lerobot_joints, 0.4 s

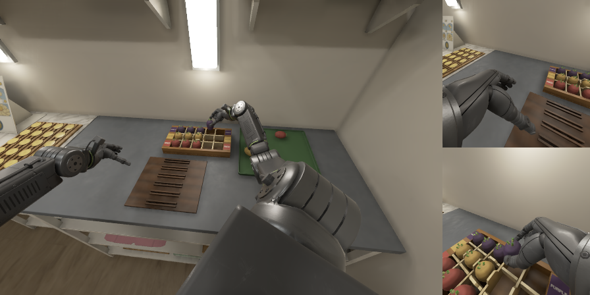R joints 21 40 32 60 61 -59 9, 549 -595 964, 51 52 -68, 72 -69 0, 22, tips 13 15 104, 12 61 105, 6 38 52, -9 36 47, -19 35 43. L joints 91 -2 -111 57 97 -25 63, 615 -185 1032, -19 -58 -80, -97 22 7, 81, tips 13 10 103, 18 -89 104, 3 -90 105, -11 -90 102, -24 -88 86. Torso joints 799. Base. Head -54 45. Camera 102 -69 1471, 41 -57 -71, -81 -59 0
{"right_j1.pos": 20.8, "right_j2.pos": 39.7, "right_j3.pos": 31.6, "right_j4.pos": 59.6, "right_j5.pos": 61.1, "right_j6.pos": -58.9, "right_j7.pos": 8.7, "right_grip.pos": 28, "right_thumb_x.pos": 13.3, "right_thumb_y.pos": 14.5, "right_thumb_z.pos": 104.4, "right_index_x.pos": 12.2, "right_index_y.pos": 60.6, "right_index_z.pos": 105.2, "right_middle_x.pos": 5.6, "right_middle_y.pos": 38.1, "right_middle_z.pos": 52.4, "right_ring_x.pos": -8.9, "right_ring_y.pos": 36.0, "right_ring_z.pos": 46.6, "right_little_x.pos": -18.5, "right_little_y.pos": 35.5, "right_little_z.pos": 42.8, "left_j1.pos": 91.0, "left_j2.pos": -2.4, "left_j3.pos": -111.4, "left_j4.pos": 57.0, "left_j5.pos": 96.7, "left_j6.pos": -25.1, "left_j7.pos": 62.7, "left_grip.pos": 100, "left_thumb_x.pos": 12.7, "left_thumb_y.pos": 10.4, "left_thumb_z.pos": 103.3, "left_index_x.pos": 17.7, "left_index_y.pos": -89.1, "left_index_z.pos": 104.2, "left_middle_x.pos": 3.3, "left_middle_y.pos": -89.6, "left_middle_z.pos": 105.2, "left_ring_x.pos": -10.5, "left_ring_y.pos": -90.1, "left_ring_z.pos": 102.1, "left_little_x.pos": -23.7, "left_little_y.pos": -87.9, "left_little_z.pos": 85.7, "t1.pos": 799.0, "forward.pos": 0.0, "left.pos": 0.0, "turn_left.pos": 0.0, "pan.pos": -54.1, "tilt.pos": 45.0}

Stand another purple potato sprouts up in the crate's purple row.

{"right_j1.pos": 22.3, "right_j2.pos": 37.7, "right_j3.pos": 32.6, "right_j4.pos": 51.3, "right_j5.pos": 64.7, "right_j6.pos": -54.0, "right_j7.pos": -1.8, "right_grip.pos": 9, "right_thumb_x.pos": 13.8, "right_thumb_y.pos": 27.7, "right_thumb_z.pos": 102.0, "right_index_x.pos": 13.8, "right_index_y.pos": 48.5, "right_index_z.pos": 102.6, "right_middle_x.pos": 5.7, "right_middle_y.pos": 38.2, "right_middle_z.pos": 52.3, "right_ring_x.pos": -9.0, "right_ring_y.pos": 36.2, "right_ring_z.pos": 46.3, "right_little_x.pos": -18.2, "right_little_y.pos": 35.5, "right_little_z.pos": 43.0, "left_j1.pos": 91.0, "left_j2.pos": -2.4, "left_j3.pos": -111.4, "left_j4.pos": 57.0, "left_j5.pos": 96.6, "left_j6.pos": -25.1, "left_j7.pos": 62.7, "left_grip.pos": 100, "left_thumb_x.pos": 12.7, "left_thumb_y.pos": 10.3, "left_thumb_z.pos": 103.3, "left_index_x.pos": 17.7, "left_index_y.pos": -89.1, "left_index_z.pos": 104.2, "left_middle_x.pos": 3.3, "left_middle_y.pos": -89.6, "left_middle_z.pos": 105.2, "left_ring_x.pos": -10.5, "left_ring_y.pos": -90.1, "left_ring_z.pos": 102.1, "left_little_x.pos": -23.7, "left_little_y.pos": -87.9, "left_little_z.pos": 85.7, "t1.pos": 799.0, "forward.pos": 0.0, "left.pos": 0.0, "turn_left.pos": 0.0, "pan.pos": -54.0, "tilt.pos": 45.0}
